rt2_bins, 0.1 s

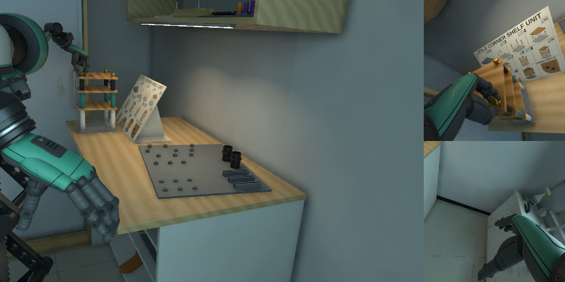R 401 -550 1034, 0 0 -100, 100 0 0, 96, tips 15 -12 123, 21 106 124, 4 106 125, -13 107 122, -28 104 102. L 109 683 1089, 4 5 -100, -72 -69 -6, 8, tips 10 -35 123, 23 -57 125, 2 -60 125, -10 -43 56, -22 -42 51. Base. Camera 540 -1001 1303, 11 95 -29, 99 -9 8

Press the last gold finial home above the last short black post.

0 128 128 128 128 128 128 0 128 128 128 128 128 128 128 128 128 128 128 128 128 128 128 128 128 130 128 128 128 255 128 128 128 128 128 128 128 128 128 128 128 128 128 128 128 128 128 128
